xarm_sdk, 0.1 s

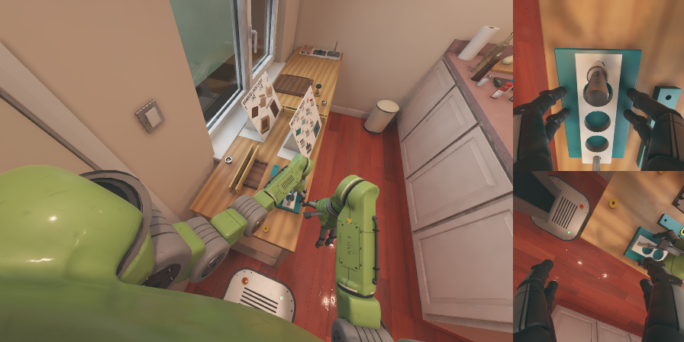R 378 -95 991, 2 12 -99, 85 53 9, 126, tips 18 -74 147, 18 74 147, -18 74 147, -18 -74 147. L 558 16 815, 1 0 -100, -5 100 0, 87, tips 18 48 147, 18 -54 146, -18 -53 146, -18 48 146. Base. Camera 101 26 1608, 55 22 -81, 37 -93 0
right.set_servo_cartesian([378.2, -94.9, 991.2, 175.1, -5.1, 122.3])
right.set_gripper_position(850)
right.move_thumb(18.4, -73.8, 146.7)
right.move_index(18.4, 73.6, 146.7)
right.move_middle(-18.4, 73.6, 146.7)
right.move_ring(-18.4, -73.6, 146.7)
left.set_servo_cartesian([557.6, 16.0, 815.5, 179.8, 0.3, -176.9])
left.set_gripper_position(585)
left.move_thumb(18.5, 48.3, 146.9)
left.move_index(18.4, -54.5, 146.4)
left.move_middle(-18.4, -52.6, 146.5)
left.move_ring(-18.4, 48.1, 146.4)
base.move(0.0, 0.0, 0.0)

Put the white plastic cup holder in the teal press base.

right.set_servo_cartesian([378.3, -94.8, 991.2, 175.1, -5.1, 122.3])
left.set_servo_cartesian([557.6, 15.9, 815.3, 179.7, 0.3, -176.9])
left.set_gripper_position(573)
left.move_thumb(18.5, 48.6, 146.9)
left.move_index(18.4, -51.6, 146.4)
left.move_middle(-18.4, -48.5, 146.5)
left.move_ring(-18.4, 47.9, 146.4)
base.move(0.0, 0.2, 0.0)
